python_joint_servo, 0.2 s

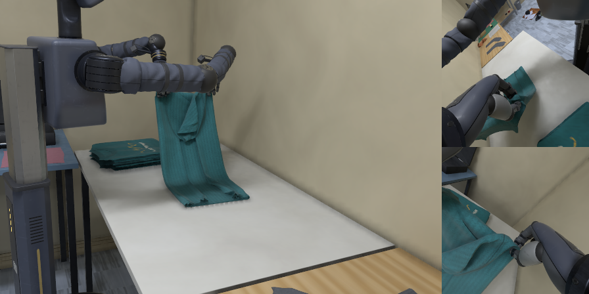R joints 85 8 -67 51 99 -67 -38, 660 61 345, 4 15 -99, 24 96 16, 1, tips 16 43 122, 16 60 126, 4 58 125, -13 51 122, -27 53 109. L joints 89 46 -74 106 115 -81 -43, 443 118 346, 2 8 -100, 24 97 8, 3, tips 16 -42 122, 19 -61 125, 5 -59 124, -13 -57 122, -28 -56 109. Torso joints 771. Base. Camera -418 -1366 603, 61 75 -27, 78 -62 5
right.servo_j([1.487, 0.142, -1.169, 0.898, 1.732, -1.163, -0.666])
right.gripper.move(0.001)
right.move_thumb(0.016, 0.043, 0.122)
right.move_index(0.016, 0.060, 0.126)
right.move_middle(0.004, 0.058, 0.125)
right.move_ring(-0.013, 0.051, 0.122)
right.move_little(-0.027, 0.053, 0.109)
left.servo_j([1.549, 0.805, -1.300, 1.851, 2.012, -1.407, -0.751])
left.gripper.move(0.003)
left.move_thumb(0.016, -0.042, 0.122)
left.move_index(0.019, -0.061, 0.125)
left.move_middle(0.005, -0.059, 0.124)
left.move_ring(-0.013, -0.057, 0.122)
left.move_little(-0.028, -0.056, 0.109)
torso.move(0.771)
base.move(0.000, 0.000, 0.000)

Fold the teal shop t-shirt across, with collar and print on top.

right.servo_j([1.456, 0.177, -1.164, 0.947, 1.727, -1.136, -0.657])
right.gripper.move(0.000)
right.move_thumb(0.020, 0.070, 0.108)
right.move_index(0.019, 0.038, 0.117)
right.move_middle(0.004, 0.048, 0.120)
right.move_ring(-0.013, 0.052, 0.122)
left.servo_j([1.549, 0.791, -1.329, 1.866, 1.987, -1.385, -0.733])
left.gripper.move(0.000)
left.move_thumb(0.019, -0.066, 0.109)
left.move_index(0.020, -0.041, 0.117)
left.move_middle(0.005, -0.052, 0.121)
left.move_ring(-0.012, -0.054, 0.121)
